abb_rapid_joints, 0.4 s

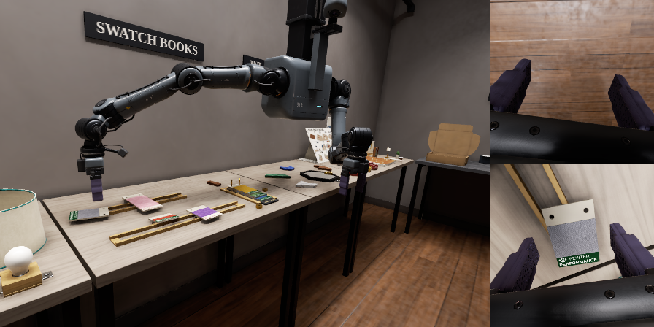R joints -17 90 -88 36 27 53 -155, 19 -884 85, 1 3 -100, 100 -6 1, 86. L joints 14 -6 -44 100 11 -115 33, 390 -48 102, 0 0 -100, 0 100 0, 94. Torso joints 446. Base. Camera 972 -952 382, -81 55 -20, 55 83 6
T_ROB_R: MoveAbsJ [-17.4,89.8,-88.0,36.0,27.2,52.9,-154.9], vmax, fine, tool0;
T_ROB_R: g_MoveTo 86.0;
T_ROB_L: MoveAbsJ [13.6,-6.4,-43.7,100.4,11.3,-115.1,33.5], vmax, fine, tool0;
T_ROB_L: g_MoveTo 94.0;
Set_torso [445.6];
Set_base [0.0,0.0,0.0];

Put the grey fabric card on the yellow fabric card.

T_ROB_R: MoveAbsJ [-17.5,89.5,-88.1,35.2,27.6,53.2,-154.5], vmax, fine, tool0;
T_ROB_L: MoveAbsJ [13.7,-6.6,-43.7,100.2,11.4,-115.0,33.5], vmax, fine, tool0;
Set_base [0.4,-2.8,0.1];
